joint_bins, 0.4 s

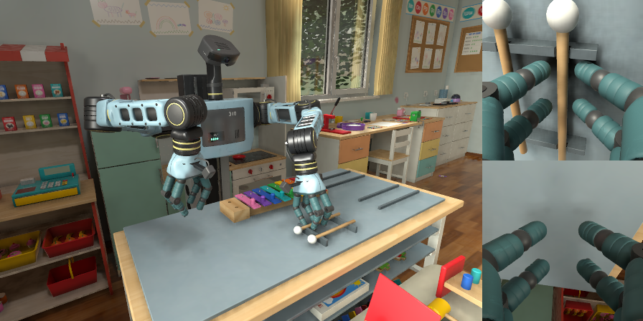R joints 111 51 -106 85 -75 99 -71, 500 -299 126, -13 -3 -99, 24 -97 0, 25, tips 19 -20 131, 19 21 131, -19 21 131, -19 -20 131. L joints 95 5 -102 59 -92 74 -125, 606 11 32, 24 0 -97, -97 0 -24, 18, tips 19 17 131, 19 -17 131, -19 -17 131, -19 17 131. Torso joints 541. Base. Camera 1058 -470 390, -83 48 -27, 51 86 -4

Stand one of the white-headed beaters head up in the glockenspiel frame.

128 128 128 128 128 128 128 56 128 128 128 128 128 128 128 128 128 128 128 128 129 129 127 130 127 128 131 0 128 124 128 128 131 128 128 131 128 128 125 128 128 128 128 128
